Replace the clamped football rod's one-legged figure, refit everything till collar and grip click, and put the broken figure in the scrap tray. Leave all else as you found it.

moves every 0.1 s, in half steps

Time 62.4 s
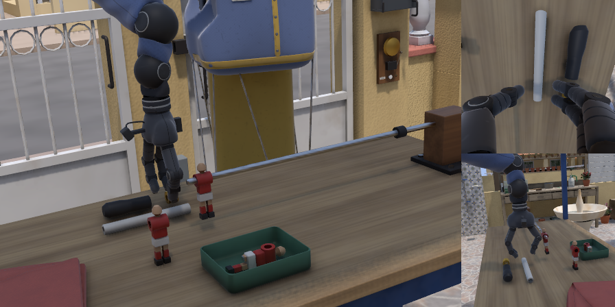C518 R457627578501600500456501590052t500462676i515536678m485537678e402501665

R499498504
hold
hold
hold
R501514502t500504500i500496500m500495500
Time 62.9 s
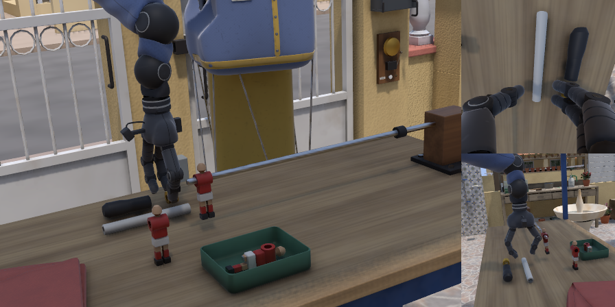C518 R457626578500600500455500589052t500462676i515536678m485537678e402500665

R502532500
R500544500t500504500i500496500m500495500
R500544500t500500501i500500501m500499500e517530488
R500534502t500505499i500497499m500496499
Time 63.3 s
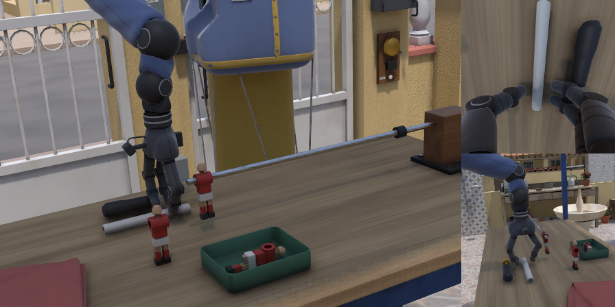C518 R456636578500600500455500589044t500466676i515533678m485532678e404505664

R502518500t500502500i500497500m500498500
R501508502t500506499i500495499m500495499
R501500502t500500501i500499501m500500501
Rt500506499i500496499m500495499
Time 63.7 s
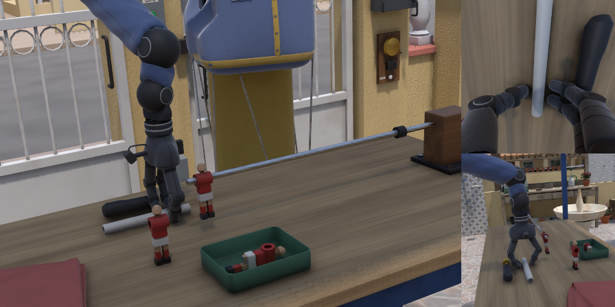C518 R457639577500600500455500589037t500470676i515530677m485529678e404507663

Rt500498501i500501501m500501501
Rt500503500i500497500m500496500
Rt500510501i500489501m500490501
Rm500488500
Rt500511500i500488500m500489500
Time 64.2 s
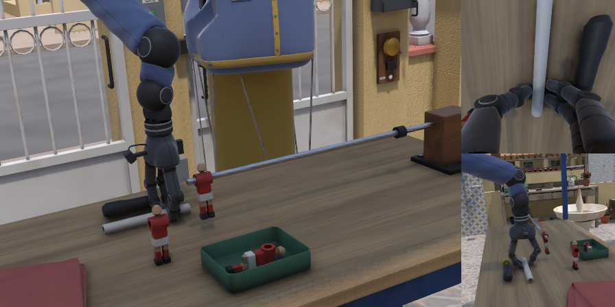C518 R457639577500600500455501589025t500476677i515524678m485523678e404507663

Rt500506498i500496498m500495498
Rt500512494i500492496m500491496
R501496502t500517491i500488494m500487494
R500474500
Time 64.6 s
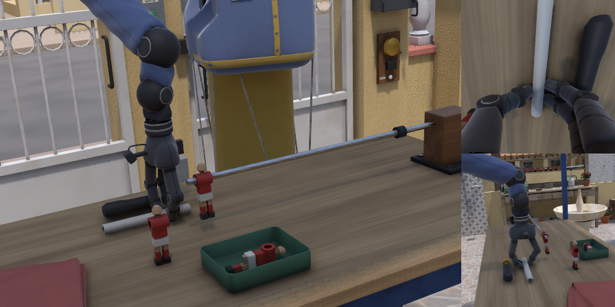C518 R457639577500600500455500589017t500480676i515520678m485519678e404507663

R499450496498500500500t500517493i500487495m500486495
R498440483493500496500
R495438468485500492500
R489440450480500489500
